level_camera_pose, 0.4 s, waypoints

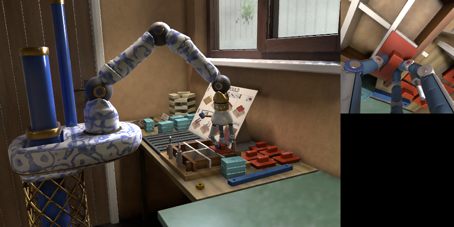R 202 398 1183, 2 100 6, 88 -5 47, 14, tips 0 -26 147, 4 6 146, -11 5 144. Base. Camera 468, -1 21 98, 100 4 0
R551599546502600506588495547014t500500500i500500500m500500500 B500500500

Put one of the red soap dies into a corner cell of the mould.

R551600546502600507588495547017t500498500i501501500m499500500
